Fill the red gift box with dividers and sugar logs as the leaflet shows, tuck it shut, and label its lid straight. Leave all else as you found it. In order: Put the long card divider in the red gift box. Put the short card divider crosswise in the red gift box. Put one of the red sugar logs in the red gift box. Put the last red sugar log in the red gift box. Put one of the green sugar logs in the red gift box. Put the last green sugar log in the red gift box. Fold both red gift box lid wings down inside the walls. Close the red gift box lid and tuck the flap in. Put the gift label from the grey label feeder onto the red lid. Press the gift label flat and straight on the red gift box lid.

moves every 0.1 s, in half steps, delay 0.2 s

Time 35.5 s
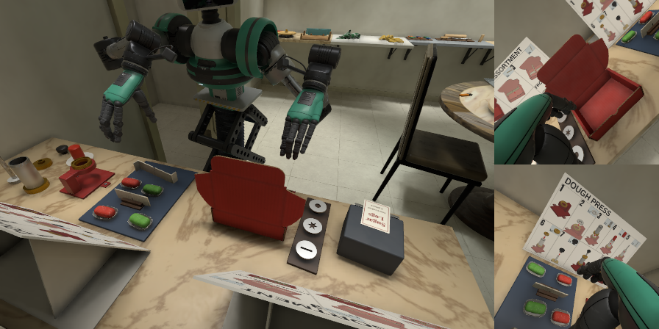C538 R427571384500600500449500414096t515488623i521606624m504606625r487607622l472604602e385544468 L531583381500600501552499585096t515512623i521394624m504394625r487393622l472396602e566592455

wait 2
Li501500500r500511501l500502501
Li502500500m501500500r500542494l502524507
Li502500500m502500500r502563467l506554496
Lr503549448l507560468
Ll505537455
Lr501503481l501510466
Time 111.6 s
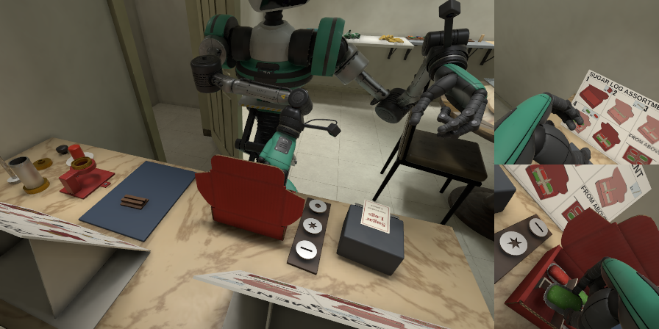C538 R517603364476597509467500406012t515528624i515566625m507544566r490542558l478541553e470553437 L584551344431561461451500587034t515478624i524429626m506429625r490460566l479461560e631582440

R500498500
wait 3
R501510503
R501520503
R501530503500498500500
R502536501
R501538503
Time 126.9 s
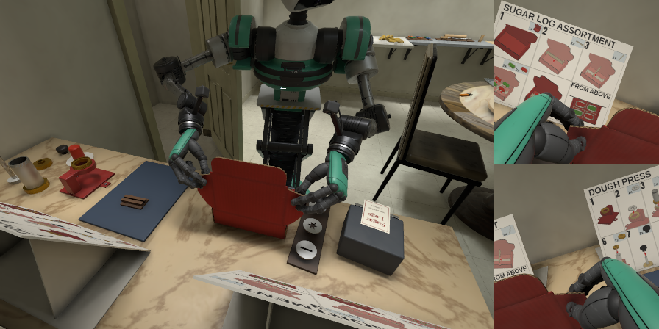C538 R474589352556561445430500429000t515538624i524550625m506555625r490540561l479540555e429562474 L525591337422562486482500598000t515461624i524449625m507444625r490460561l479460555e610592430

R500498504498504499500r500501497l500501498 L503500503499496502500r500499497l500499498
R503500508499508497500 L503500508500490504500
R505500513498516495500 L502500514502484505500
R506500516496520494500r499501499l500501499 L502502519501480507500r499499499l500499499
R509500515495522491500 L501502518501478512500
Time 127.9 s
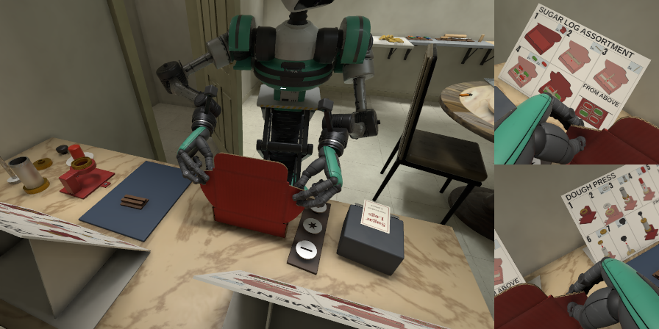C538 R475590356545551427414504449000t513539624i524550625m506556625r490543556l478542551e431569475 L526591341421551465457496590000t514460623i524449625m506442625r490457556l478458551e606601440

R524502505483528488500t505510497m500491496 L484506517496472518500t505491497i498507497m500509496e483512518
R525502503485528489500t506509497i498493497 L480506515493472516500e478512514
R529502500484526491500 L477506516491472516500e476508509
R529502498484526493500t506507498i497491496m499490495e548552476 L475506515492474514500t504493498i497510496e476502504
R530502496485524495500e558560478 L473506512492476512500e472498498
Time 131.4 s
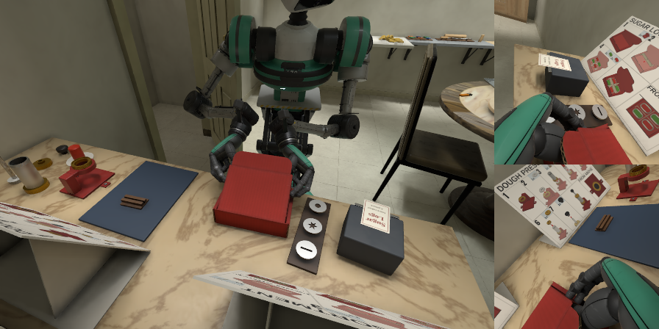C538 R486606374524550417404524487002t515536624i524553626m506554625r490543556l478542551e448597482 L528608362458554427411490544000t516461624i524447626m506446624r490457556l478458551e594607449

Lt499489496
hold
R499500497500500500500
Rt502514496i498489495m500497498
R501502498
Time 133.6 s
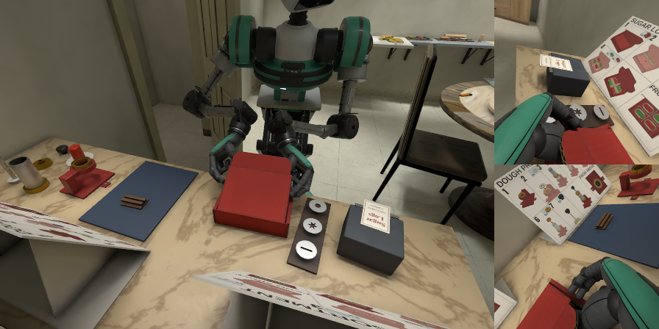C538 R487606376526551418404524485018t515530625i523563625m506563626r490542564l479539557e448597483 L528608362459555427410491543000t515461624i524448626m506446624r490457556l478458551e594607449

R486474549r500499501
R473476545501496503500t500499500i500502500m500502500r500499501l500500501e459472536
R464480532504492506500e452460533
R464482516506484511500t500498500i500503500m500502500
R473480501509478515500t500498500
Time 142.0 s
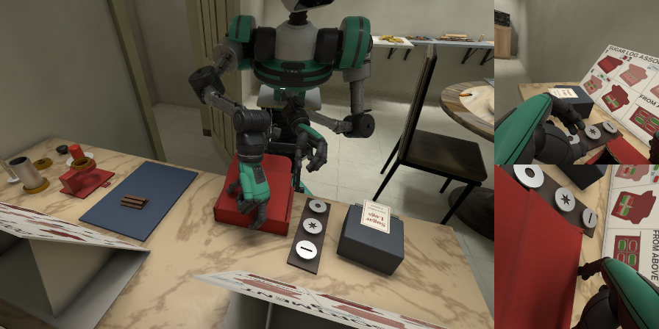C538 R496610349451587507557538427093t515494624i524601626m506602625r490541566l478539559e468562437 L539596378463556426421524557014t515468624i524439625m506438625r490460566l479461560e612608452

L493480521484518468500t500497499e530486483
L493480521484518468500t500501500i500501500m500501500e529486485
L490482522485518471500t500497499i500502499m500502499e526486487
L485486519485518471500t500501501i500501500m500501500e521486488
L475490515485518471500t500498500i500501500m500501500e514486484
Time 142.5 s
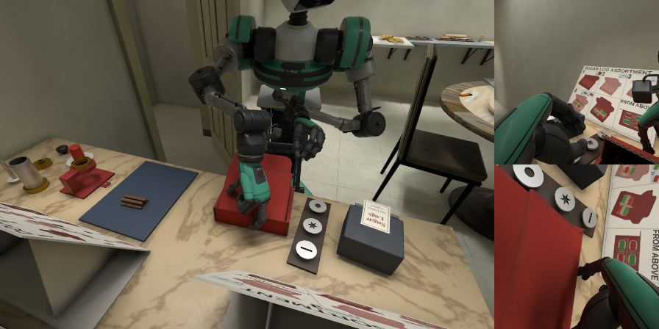C538 R496610349451587507557538427093t515494624i523602626m506602625r490541566l478539559e468562437 L537591384467555423442552563010t515465623i524440625m506440625r490460566l478461560e619604448

L466494511485518471500t501489496i499505498m500505498r500500497l501500498
L463498509483518470500t500500501i500500501m500499500r500499500l501500500
L461500509483518470500t500494498i500502499m500503499r500500499l500500499
L459500508485518471500t499506502i501498501m500499501r500500502l500500501
L459498508485518471500t500499500i500501500r500500501
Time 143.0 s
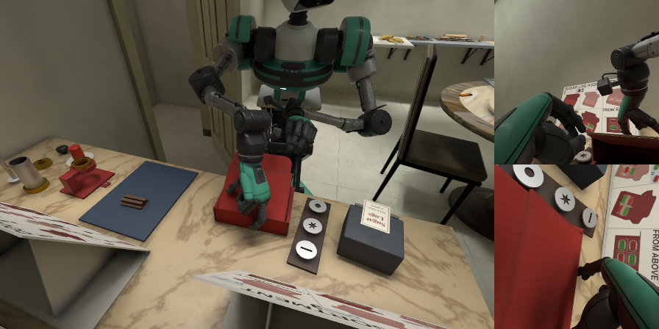C538 R496610349451587507557538427093t515494624i523602626m506602625r490541566l478539559e468562437 L529590387469552420469574560003t515461623i523443625m506442624r490460565l479461559e620601444

L461498509485518471500t501489496i499505498m500504498r500500499l500500499
L460498510486518469500t500499501i500503501m500503501r500500501l500501500e497482477
L460498510486520469500t500501502r500500501e496482474
L461500509485518471500i500502501m500502501r500500501l500500501e497484479
L469502506488514477500t500498500i500504499e497488483
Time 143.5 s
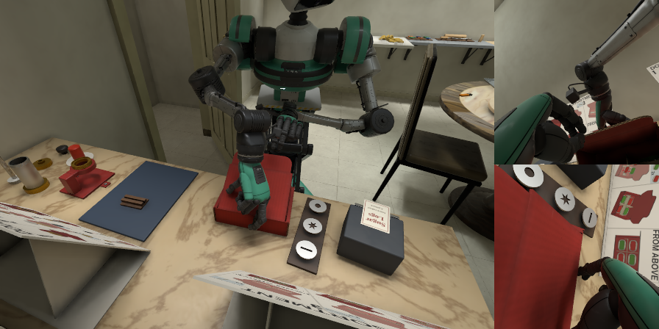C538 R496610349451587507557538427093t515494624i523602626m506602625r490541566l478539559e468562437 L518589389470549418501586551000t515459624i524445626m506446625r490460566l478461559e619598439

L478498505491512485500t501489496i499507498m500506498r500500498l501499499
Rt503502500 L489498504495506491500t503476489i497512495m499511494r500500497l501500497
Lt503473486i496514494m499513493r500500497l501500497
Lt502483492i498509496m499508496r500500497l501500497
L500500500t501493497i500505498m501503499r500500497l501500497
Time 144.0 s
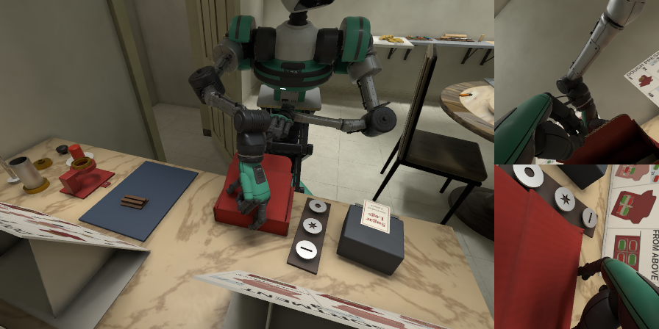C538 R496610349451587507557538427093t515494623i523602626m506602625r490541566l478539559e468562437 L513590390470547417516588544000t515454623i523449625m505450624r490460564l479461557e618596436

Lt501502500i501500500m502498501r500500497
L498500495500502500500t500502500m501498501r500500497l500500498
L499500488r500499498l500499499
L500498487
L501500489t500499500i500501500r499498500l500499500
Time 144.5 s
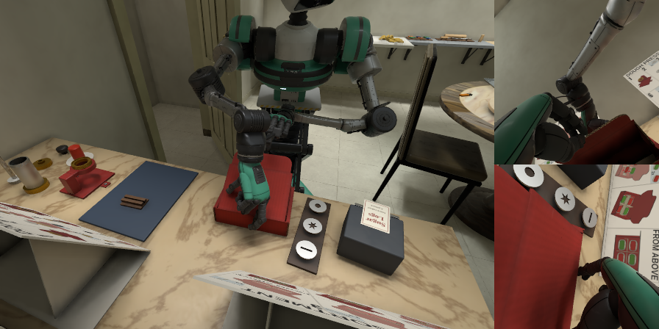C538 R496610349451587507557538427093t515494624i523602626m506602625r490541566l478539559e468562437 L513590389469547417517588544000t515457623i524448625m506448625r491460559l479460554e618596436

L498502490r499499501l500500501
L496504489m500501500
L496504489t499498500
L498504490i499502499
L498504490
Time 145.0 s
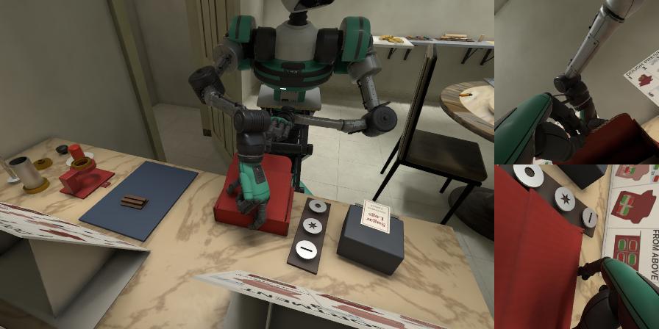C538 R496610349451587507557538427093t515494624i523602626m506602625r490541566l478539559e468562437 L512590387469547417517588544000t515457623i524448626m506448625r490459560l479460554e618595435

L496506489t500495499i499503499m500502499r500500501l500500501
R500500500500500500500 L500500500t501495498r500500502
Ll501500502
Ri501500499 Li499504499m500503499
Lt501495499
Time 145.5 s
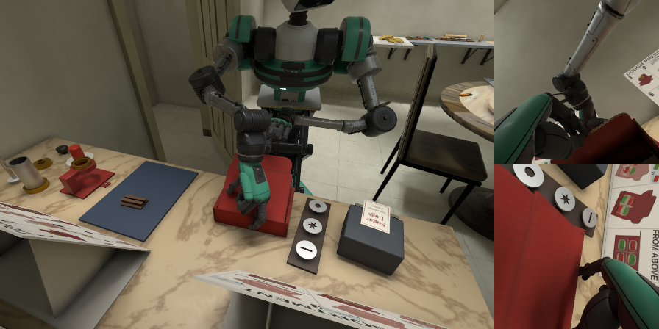C538 R496610349451587507557538427092t515495624i523602626m506602625r490541566l478539559e468561437 L512591386469547417517588544000t515456623i524448625m506448625r490459562l478460556e618595435

Ri502501499
Ri502502499
Lr500501501
Ri502503498 Lt501494498
Ri502503498 L498502499
Ri502503497 L500508500497500501500
Ri502505497 L499514502495500502500
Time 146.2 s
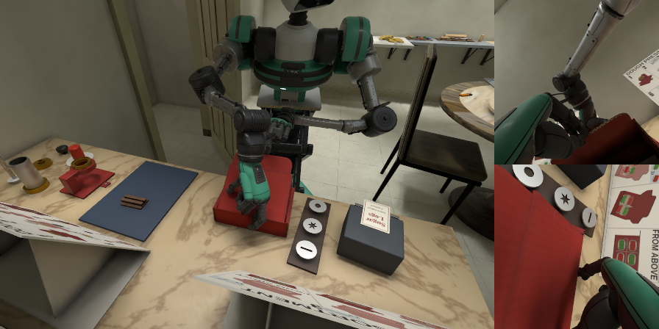C538 R496610349451587507557538427092t516495624i523601626m506602625r490541566l478539559e468562437 L512591386469547417517588544000t515456624i524449626m506449625r490460563l479460557e617595435

Ri502505497 L500522500492500503500
L498526499491500505500
Ri500501500 L499530497489500506500
Ri500499501 L499532497487500505500
Rt501500500i500496502 L500532496484500506500
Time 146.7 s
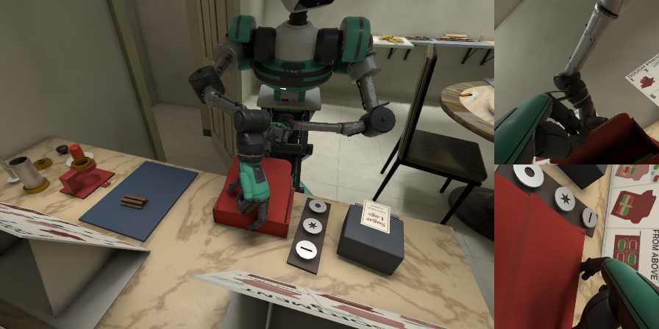C538 R496610349451587507557538427094t517496624i524608622m506602625r490541566l478539559e468562437 L512595387467539414513592537000t515456624i524449626m506449625r490460563l479460557e617597437

Rt499498501i502494503 L500532491481500507500
Rt497496500i502492503 L499530484482500505500
Ri503490504 L497528479484500506500
Ri504488504 L497526472487498505500
Ri505486505 L496526470490498502500
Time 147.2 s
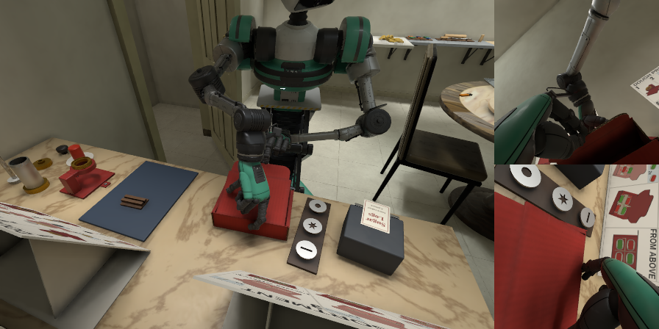C538 R496609349451587506556537426096t516492624i519611622m506603625r490541566l478539559e468561437 L511601386465523409508597522000t516455624i524448626m506448625r490460563l479460557e615599439

Ri506483506 L496526465495498502500
Ri507481506 L498524462
Ri508479507 L497518463503498499500
Ri507481505 L496512470508500497500
Rt502502501i507486503 L495508478508500497500
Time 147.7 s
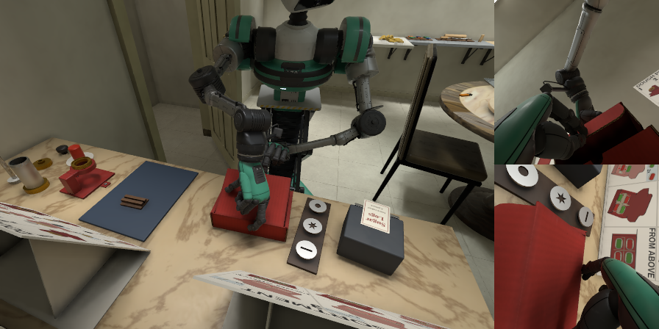C538 R496609349451587507556537426096t514490623i521602625m506603625r490541566l478539559e469561437 L510606381465519408506598518000t515457624i524449626m506449625r490460563l479460557e611599438

R498504504t501501501 L496504485508500497500
Ri504496501 L498502490t501493497i499504498m500504498r500500499
Ri503498500 Lt501492497i499505498
Ri502499500 Lt501491497m499505498
Ri502501500 Lt501490497i498506498r500499499l500500499
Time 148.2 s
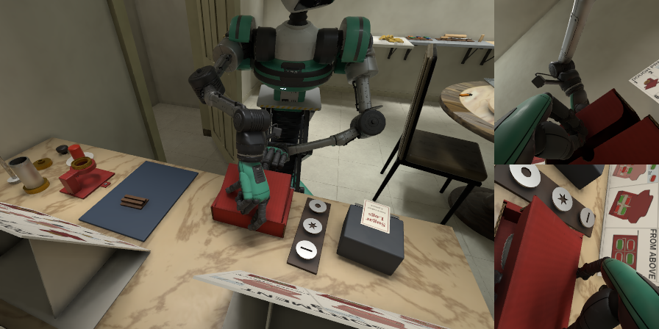C538 R496609349451587506557537426091t515492624i526594627m506603625r490541566l478539559e468561437 L509607378465524409508597522000t515456624i524449625m507449625r490460562l479460557e611599438

Ri502503500 L500500496t501489496m499505497
Ri501503500 L499498493503500499500t501492497i499504498m500504498r500500497l500500498e502494492
R501506503i501502499 L500494491505500498500t500498499i500502499m500501499r500500497l500500498e502492490
R501506503500498500500i501503499 L500488491505500498500r500499498
R501506503i501504499 L497486492506500496500i500501500r500499500
R501506503499498497500i501504499 L497488492508500497500l501500500
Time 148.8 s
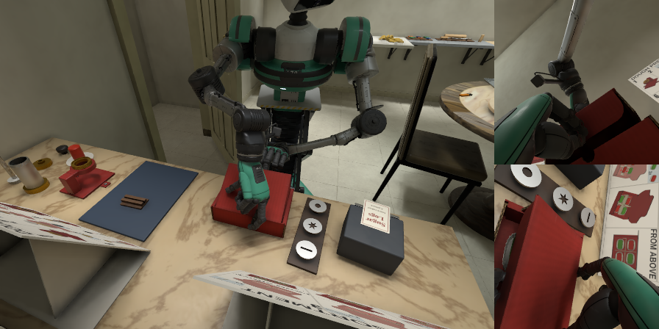C538 R496609349451587506557537427093t515492624i525598627m506603625r490541566l478539559e468562437 L509607377465526410509597524000t515457624i524450625m506449625r490459560l478460554e611598437

R502508501499498497500t501500500i501503499 L499490493507500499500l501500501
R501512503497498497500 L499496493
R501514503494496493500t503501501 L500502496t500497499
R498516504493496492500t505503502i500501500 L501508498
R498520504493498492500t507505502 L501512498
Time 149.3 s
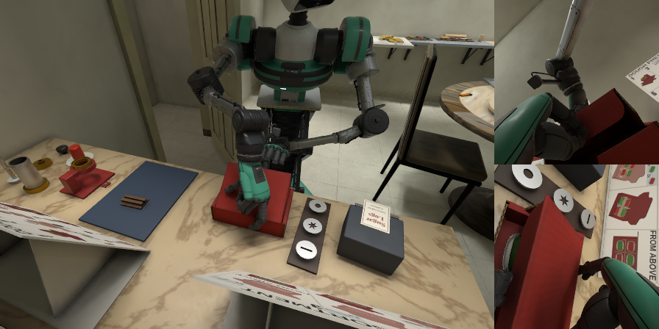C538 R497610349453588504558534427096t510489623i524602625m506603625r490541566l478539559e466563438 L509605377466531411511595529000t515458624i524451625m506449625r490458560l479460555e612597436

R498520504491498491500t506507503i500496501m500496501 L499510497
R498522504492498490500t506516505i500492502m500492501r500500497l501501498 L499510497i500499500
R496524505492498490500t506526506i500488503m500489501 L499510497m500501500
R497526503492498490500t507527506r500500497l501501497 L499510497
R497526503492498490500t509519505i501494501m500499500r500500497 L499508497
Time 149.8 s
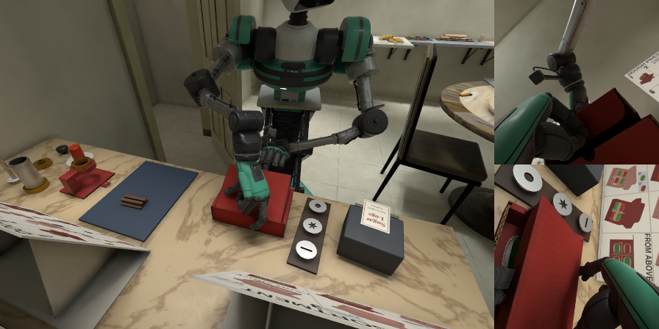C538 R497611349458591497562526426096t507487622i522599626m506597626r490541564l479539558e462566441 L509608377466531411511595529000t514458624i524451625m506450625r490458560l479460555e612598437

R498526504495498491500t511510505i502498501m500504500l500500498 L499506497
R498524505t512506504i502501500m500506500r500500497l500500498 L499504497
R498524505498498495500t513505504i502502500m500505500l500500498
Rt513503503i502503499m500504499r500501498l500501498
Rt513502503i502503499l500501500
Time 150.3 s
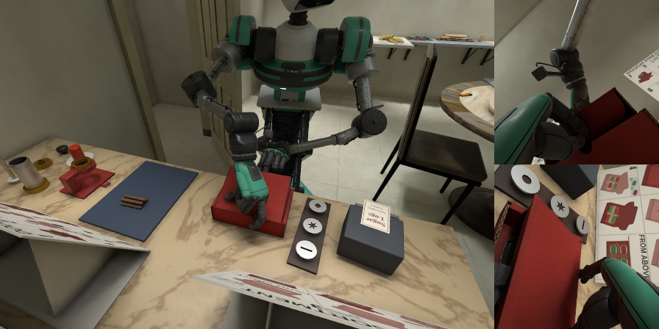C538 R497612349462592493563520425088t502493623i521597627m506597626r490540560l479540554e460567443 L509610378466531411511595529000t514458624i524450625m506450625r490458560l479460555e611599438

Rt514502503i503504499m500502500r499501501l500500501
R495524506t514502503m500502500r500500503l500499502
R495524506499500493500r500499503l501499503
R496526509497502492500t514505504i502501500m500499500
R496528509495504491500t514510504i502498500m500496500r500500499l500500499
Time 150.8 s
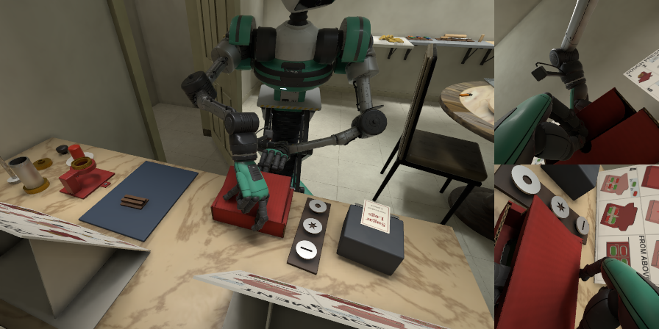C538 R498612349462592492563520425094t501491622i521599626m506601626r490541561l478540555e460568443 L509610378466531411511595529000t514458624i524450625m506450625r490458560l479460555e612599438

R496528509493504490500t515514505i502497500m500495500r500501498 L499498497t500497498
R497528507494504489500t516509505i502499500m500498500r500500497l500500498
R498530508494504489500t517506505i502502500m500501500r500501497l501501498 Lm500499500
R498530508496504489500t517503505i502503500m500503500l500501498 Lt500497499m500499500
R497532507495504491500t519503505r499501500l500501500 L498500495
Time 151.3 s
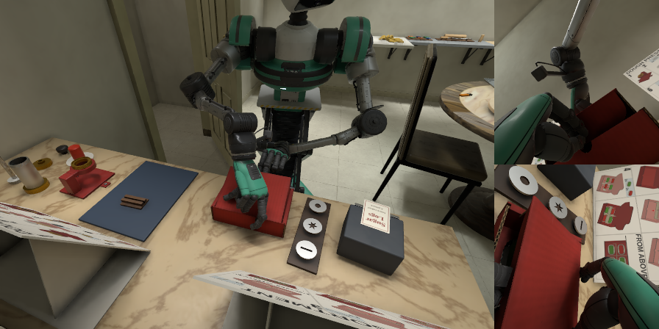C538 R498613349465593490562515423089t497493620i522597626m506597625r490541559l478540554e458569445 L509610378466531411511595529000t514458623i524451625m506451625r490458560l479460555e612599438

R495534506495504491500t520503505i502501500m500502500r499500502l500499502
Rt521502505m500502500r500499503 L498498495i501498501
Rr500499503l501499502
Rt522502505i502501500r500499503l501500502
hold
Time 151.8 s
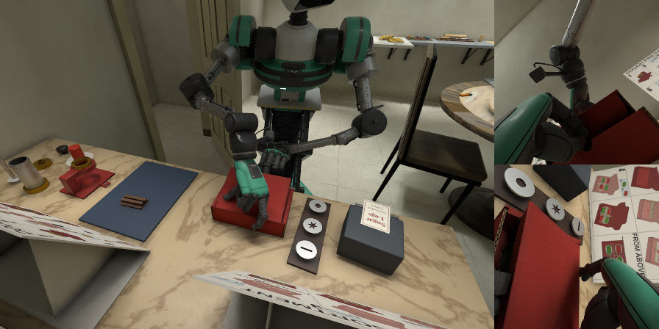C538 R498613349465593488560512421094t493491620i522600626m506601626r490541560l478540555e457570445 L510610378466531411511595529000t514459624i524451625m506451624r490458560l479460555e612599438

Rt521505506i502499500m500499500r500500501l500500501
Rt521507506i502498500m500498500r500501498l500500499 L499496502t501497499
R493532506500502491500l500500498 L501494512
Rt521506506r500501497 L502490519
Rt520505505i502500500m500501500r500500499 L504482524
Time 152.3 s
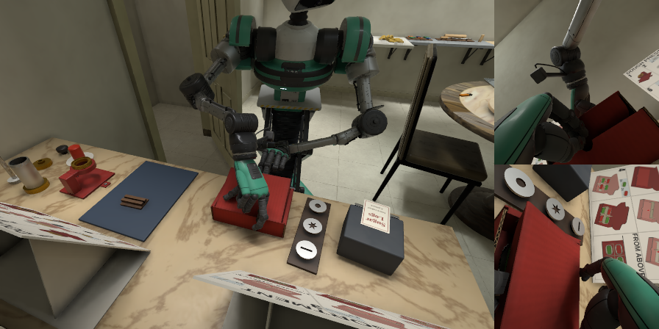C538 R498613349466593488560512421094t494491620i522600626m506599625r490541561l479540556e457570445 L510610380466531411511595529000t514459623i524452625m506449625r490458560l479460555e613599438

R495526506502500496500 L507466527
R497516503t516504504i501500500m500497500 L506454529t500498499e519494498
R497516501t514505504i501501500m499500500 L505454527i500501500e515492496
Rt514504503i501502499m500501500r500500501l500500501 L504464520
R497518501496502494500i501503499 L502482510m500501500
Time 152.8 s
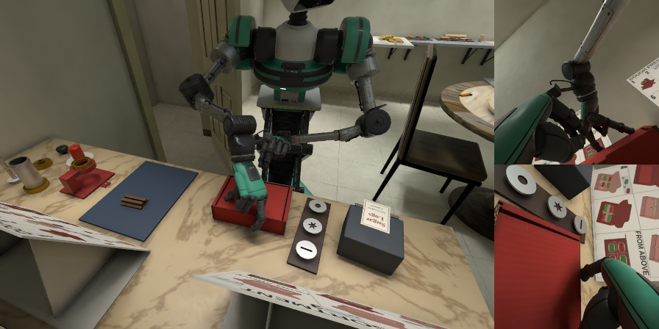C538 R498615349466594490560513421092t501490622i523597627m506598625r490541560l479540555e457570446 L512601387466531411511595529000t515458623i525449626m506449625r490458560l479460555e617599439

R497520501493500490500t514506503r500500501 Lt500498500i499501499
R497522503492500490500t514505504i501499499m500496500 Li499501499
R495524502493500490500i501499499r500500501 Lt500497499i499501499
Rt515506504i500501499m500498500l501500501 L498500499
Rt515506504i500502498r500500501 Lt499497499
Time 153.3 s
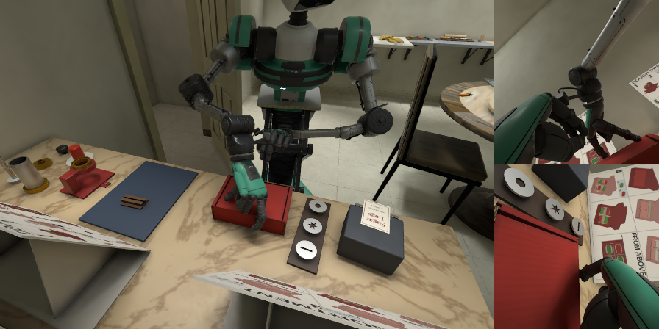C538 R498614349469594486561508421094t500488621i523595627m506598625r490541561l478540556e456571447 L513598389466531411510595529000t515458623i524449625m506449625r490458560l479460555e617598439

Rt515510505i500501498m500498500 Lm500502499
Rt514515506i500501499m500500501r500500499l500500499
Rt517505504i501508499m500506500r500499503l500499503 Li499502499
Rt520506504l500499503 L497502497501500498500
Rt523506504r500499503
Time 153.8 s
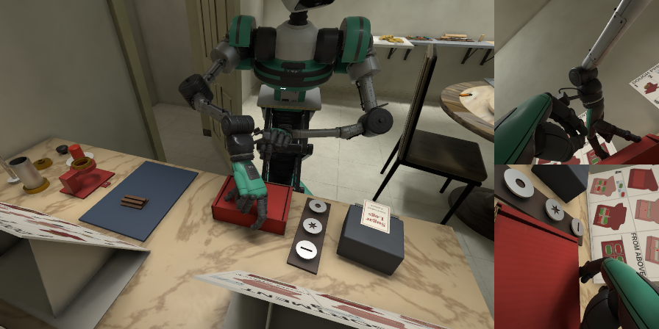C538 R498614349469594486561508421095t500488621i523598626m506598626r490541563l479539557e456571447 L513598389466531411510595529000t515457623i524449625m506449625r490458560l479460555e617598439

Rt526507505
Rt528509505r500500501
R496526505497502492500t530510505
Rt530511504
Rt531511504 L497502497
